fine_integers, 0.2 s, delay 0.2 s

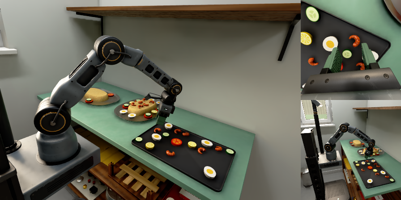R 471 -219 83, -12 19 -98, 84 54 0, 49. Base. Camera -196 -584 495, 78 51 -38, 57 -82 8
47145,-21851,8337,-14160,-25795,-1569,4881,0,0,0

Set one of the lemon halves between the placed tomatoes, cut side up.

47382,-33399,8017,-16684,-24078,-2042,4881,0,0,0
